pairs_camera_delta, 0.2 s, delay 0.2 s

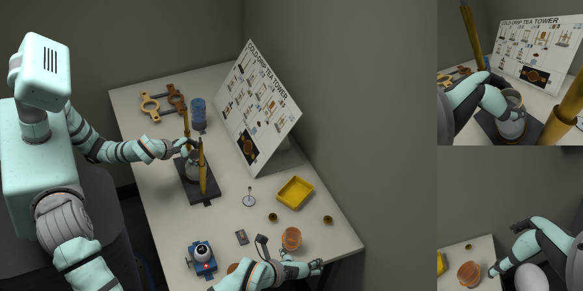R 211 289 1177, 26 -12 96, 94 24 -23, 81, tips 13 -10 103, 18 89 104, 3 90 105. L -69 35 1486, 68 56 47, -17 74 -65, 40, tips 12 -11 104, 17 -62 105, 3 -66 105. Base. Camera 2012, -1 -67 -75

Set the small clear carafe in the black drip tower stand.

R: position x=+0 y=+0 z=+0 thumb thumb_x=+0 thumb_y=+0 thumb_z=+0 index index_x=+0 index_y=+0 index_z=+0 | L: position x=+0 y=+6 z=+7 grip=-15 thumb thumb_x=+3 thumb_y=-27 thumb_z=-6 index index_x=+0 index_y=+14 index_z=-4 middle middle_x=+1 middle_y=+12 middle_z=-4 | base forward=+0 left=+0 turn_left=+0.0
